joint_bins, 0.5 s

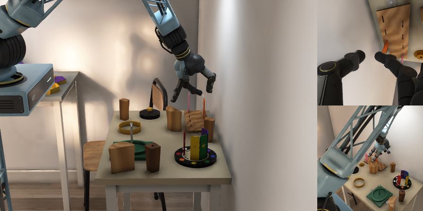R joints 17 43 43 115 83 -17 121, 751 249 974, 46 27 -84, -86 37 -35, 19, tips 0 -23 176, 30 123 159, 0 20 178, -30 122 159. Torso joints 554. Camera 561 -1280 1462, 1 94 -34, 100 -1 -1

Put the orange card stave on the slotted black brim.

115 161 141 120 44 97 164 33 128 128 128 128 128 128 128 128 128 128 128 128 128
